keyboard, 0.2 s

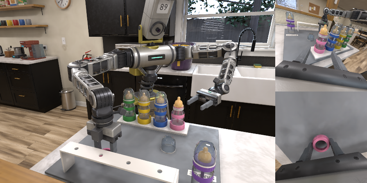R -118 410 523, 0 100 -1, 87 0 -49, 54. L 273 348 792, -81 18 -56, -57 0 82, 68. Base. Camera 450, -1 33 94, 100 2 0

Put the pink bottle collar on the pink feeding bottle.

R> d31 r30 w20 q10 x8 L> a26 f6 s18
